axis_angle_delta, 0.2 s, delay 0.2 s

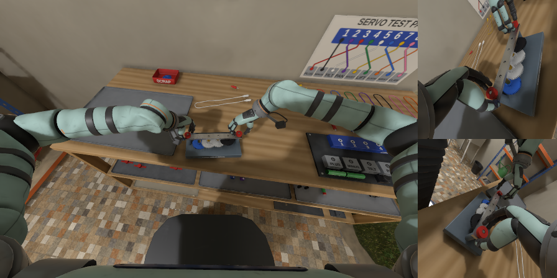R 478 -118 101, 0 -1 -100, 1 100 -1, 33, tips 13 16 104, 20 62 106, 6 62 105. L 467 92 100, -1 1 -100, -84 55 1, 33, tips 13 -16 104, 20 -62 106, 5 -62 105. Base. Head 1 48. Camera 140 1 549, 56 1 -83, 1 -100 0

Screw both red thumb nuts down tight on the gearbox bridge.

right position: 0.0 0.1 0.0; rotation: 0.00 0.01 1.00 50.6; gripper: 2.5; thumb: 0.0 0.6 0.0; index: 0.0 -0.6 -0.1; middle: 0.0 -0.5 0.0
left position: 0.1 -0.1 0.1; rotation: 0.00 -0.02 1.00 51.0; gripper: 2.6; thumb: 0.0 -0.5 0.0; index: 0.0 0.6 0.0; middle: 0.0 0.5 0.0
base: 0.0 0.0 0.0
